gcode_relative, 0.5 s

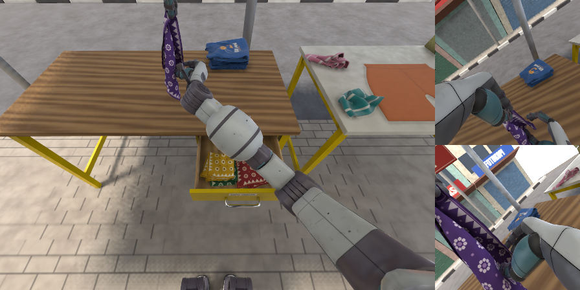R 868 148 990, 66 70 -28, 73 -69 -1, 36, tips 21 30 153, 30 86 155, 6 86 154. L 857 145 1201, 0 0 -100, -100 -5 0, 0, tips 18 -47 154, 28 -63 155, 6 -63 154. Base. Head 0 56. Camera 197 0 1407, 56 0 -83, 0 -100 0

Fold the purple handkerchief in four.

T1 G91 G1 X0.0 Y0.0 Z0.0 A0.0 B0.0 C0.0 S21.0
T1 M100 (thumb) 0.7 7.0 1.0
T1 M100 (index) -0.5 -11.2 -0.1
T1 M100 (middle) 0.0 -9.0 0.1
